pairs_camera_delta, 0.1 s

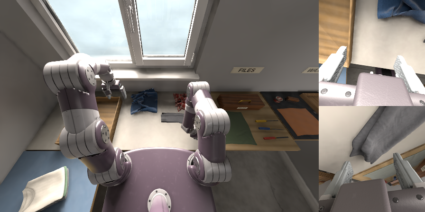R 312 214 832, 60 36 71, 13 -92 36, 80. L -279 -63 703, 0 57 82, 100 0 0, 94. Base. Head 0 55. Camera 1650, 0 -57 -82

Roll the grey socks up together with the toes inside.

R: position x=-2 y=+5 z=+10 rotation rx=-9.4 ry=+10.4 rz=-0.5 | L: position x=+0 y=+0 z=+0 rotation rx=-0.1 ry=+0.0 rz=+0.0 | base forward=+0 left=+0 turn_left=+0.0
